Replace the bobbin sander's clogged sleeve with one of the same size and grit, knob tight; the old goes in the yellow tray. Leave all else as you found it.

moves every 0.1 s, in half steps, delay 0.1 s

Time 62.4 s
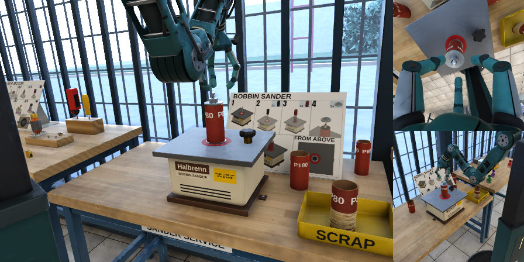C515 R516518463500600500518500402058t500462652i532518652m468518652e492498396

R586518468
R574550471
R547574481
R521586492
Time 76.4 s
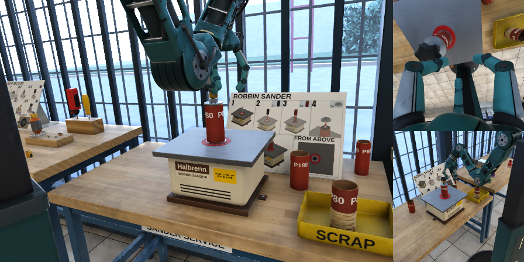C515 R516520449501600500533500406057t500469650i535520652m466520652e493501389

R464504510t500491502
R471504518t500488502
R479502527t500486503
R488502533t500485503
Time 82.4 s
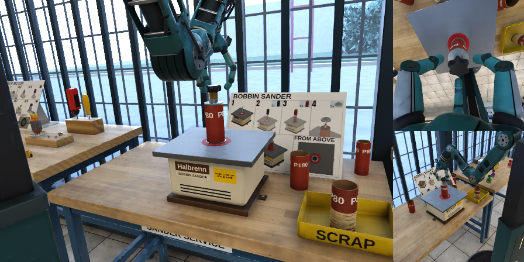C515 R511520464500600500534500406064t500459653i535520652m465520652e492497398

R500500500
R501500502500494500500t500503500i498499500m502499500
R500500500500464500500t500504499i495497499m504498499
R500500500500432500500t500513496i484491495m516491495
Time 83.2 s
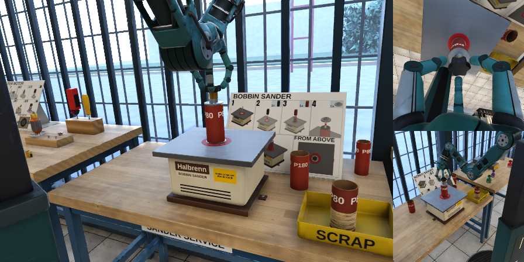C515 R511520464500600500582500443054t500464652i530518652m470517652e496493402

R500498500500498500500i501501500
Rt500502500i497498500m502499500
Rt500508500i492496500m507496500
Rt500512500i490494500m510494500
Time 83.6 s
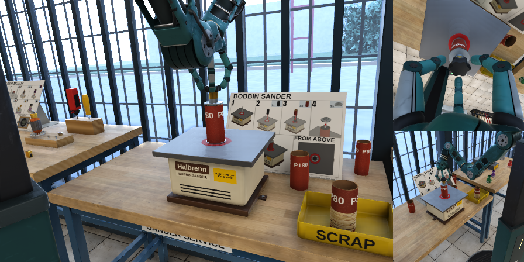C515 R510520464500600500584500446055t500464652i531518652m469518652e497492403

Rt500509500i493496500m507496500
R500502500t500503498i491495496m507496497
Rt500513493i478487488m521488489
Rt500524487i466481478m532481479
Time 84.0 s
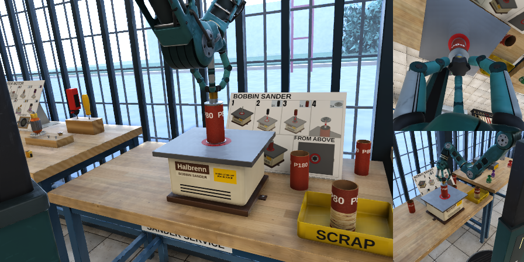C515 R511520464500600500584500446043t500471652i527515653m474515653e497492403

Rt500525487i465480477m533481478
R500498500500504500500i466481479
R500498500500526500500m532481479
R500498500500548500500
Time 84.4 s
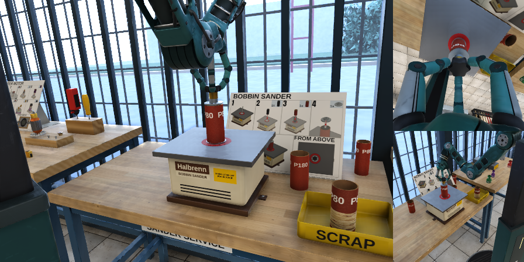C515 R511521465500600500582500443041t500473651i526515652m475515651e497492403

R499498498500560500500
R499498498500562500500
R499498498500562500500
R499498498502562499500
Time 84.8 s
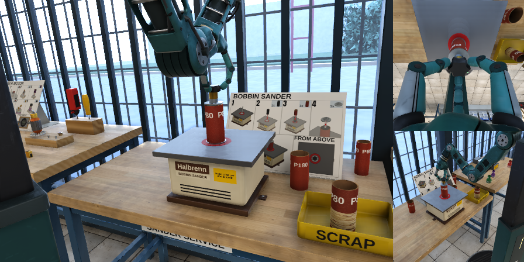C515 R511521465500600499551500414041t500473651i526515652m475515651e494495399

R499498498502562499500
R499498498500562500500
R499498498500564500500
R499498498500562500500
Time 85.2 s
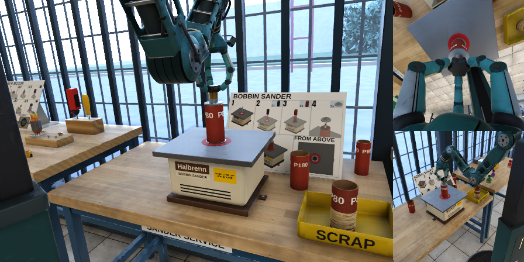C515 R511521465500600500510500401041t500472651i526515652m475514651e490498397

R499498498500542500500
hold
hold
Rt500518492i473485485m525486486
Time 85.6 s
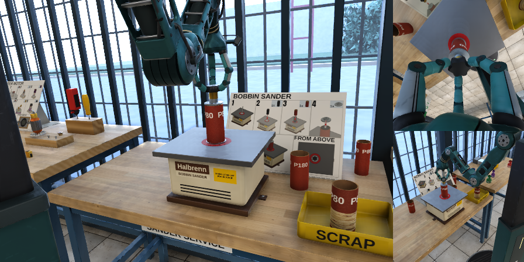C515 R511521465500600500489500401041t500473651i526515652m475514651e488499396

Rt500506498i490494497m509495497
Rt500499500i500500501m499500500
Rt500499500i501500500
Rt500499500i501501500m499501500
Rt500499500m498501500
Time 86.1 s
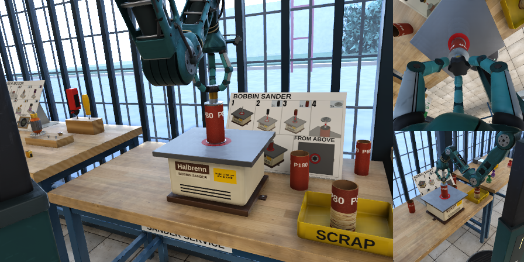C515 R511520465500600500487500401045t500470651i528516653m474515652e487499396

Rt500495500i504502500m495503500
Rt500493501i504502500m494503501
Ri504502500
hold
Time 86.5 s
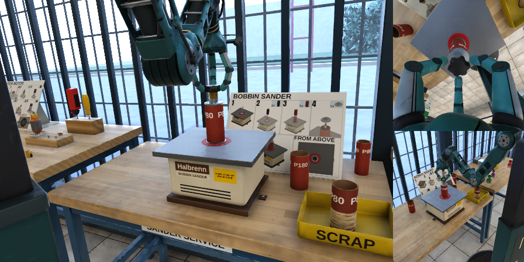C515 R511520464500600500486500401054t500465652i531518653m470517652e487499396

R500496500502500499500t500497500i502501500m497502500
R500476500505496497500t500492500i507504500m493504500
R500454500511492495500t500487500i511506500m489507500
R500446500519486493500t500484500i515508500m486508500
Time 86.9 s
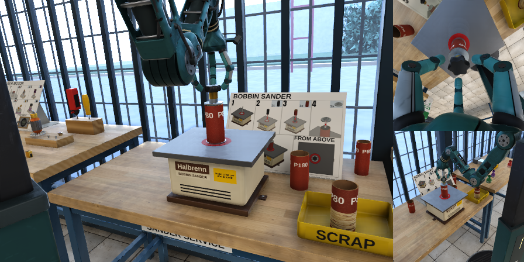C515 R511518464501600502487502401064t500459652i534520653m465520653e487499396

R501452502526482489500t500487500i512507500m488507500
R502458503528480485500
R502460503528480485500
R501464506526480484500
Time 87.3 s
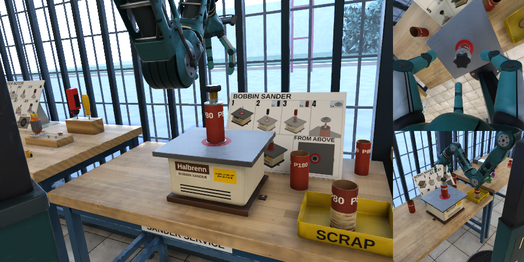C515 R511508466508598520500520402097t500443652i549528653m451528653e487500393

R504466510527480483500
R506466513526480482500
R507462515526482482500
R505462516523484484500
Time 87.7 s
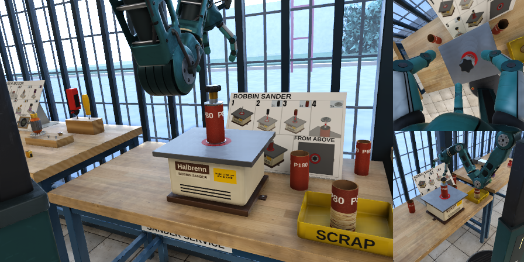C515 R512500468515590540519538409099t500442652i550529653m450529653e487503388

R505466516518488487500
R505478511511494491500
hold
hold
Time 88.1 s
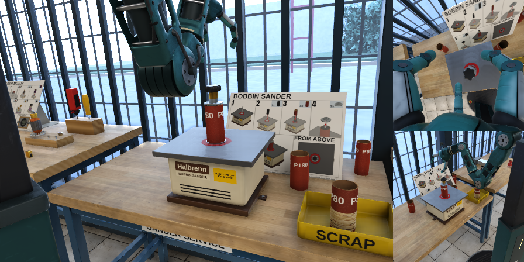C515 R513493471520582554531547417099t500442652i550529653m450529653e487503387

hold
hold
hold
hold
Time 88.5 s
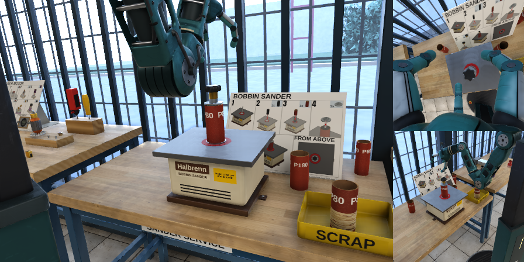C515 R513493471520582554531547417099t500442652i550529653m450529653e487503387

hold
hold
hold
hold
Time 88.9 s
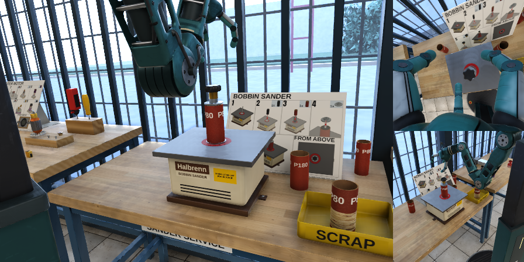C515 R513493471520582554531547417099t500442652i550529653m450529653e487503387

done
